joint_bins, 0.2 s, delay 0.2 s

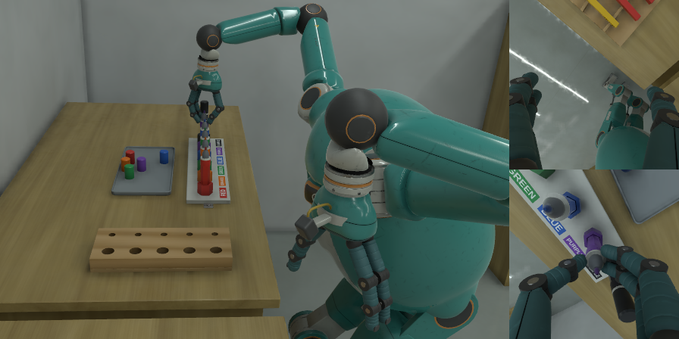R joints 69 131 -43 116 118 -76 46, 379 -470 117, 3 -3 -100, 86 -52 4, 15, tips 0 -17 145, 12 16 146, -12 15 146. L joints 112 147 -61 119 -58 106 -49, 239 498 215, 0 0 -100, 57 -82 0, 126, tips 0 75 145, 12 -74 147, -12 -74 147. Torso joints 341. Base. Camera 434 1098 653, -12 -91 -40, -99 11 5

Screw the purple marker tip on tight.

110 130 142 125 132 128 215 1 128 128 128 128 128 128 128 128 128 128 128 128 128 128 128 128 255 128 128 128 128 128 128 128 128 128 128 128 128 128
